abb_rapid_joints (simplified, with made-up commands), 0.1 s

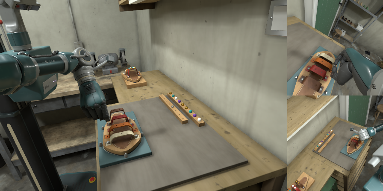R joints 126 65 -121 136 69 -104 142, 424 -276 108, 19 4 -98, 28 -96 1, 1, tips 18 34 106, 19 55 108, 6 45 63, -10 43 56, -22 42 51. Torso joints 615. Base. Camera 560 -780 415, -1 91 -41, 100 -2 -8
MoveAbsJ [125.6,64.9,-120.7,135.8,69.4,-104.5,141.8], v10, fine, tool0;
g_MoveTo 1.0;
Set_thumb [17.8,34.2,106.4];
Set_index [18.8,55.3,108.0];
Set_middle [6.5,45.1,63.1];
Set_ring [-10.0,43.2,56.3];
Set_little [-22.2,42.2,51.2];
Set_torso [614.8];
Set_base [0.0,0.0,0.0];

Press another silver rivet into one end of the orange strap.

MoveAbsJ [121.9,66.6,-123.8,138.2,64.9,-103.9,147.0], v300, fine, tool0;
g_MoveTo 0.0;
Set_thumb [18.0,40.1,103.4];
Set_index [19.8,50.0,104.9];
Set_middle [6.4,44.9,63.8];
Set_ring [-10.1,43.3,56.0];
Set_little [-21.7,41.7,51.6];
Set_base [0.2,0.0,0.0];
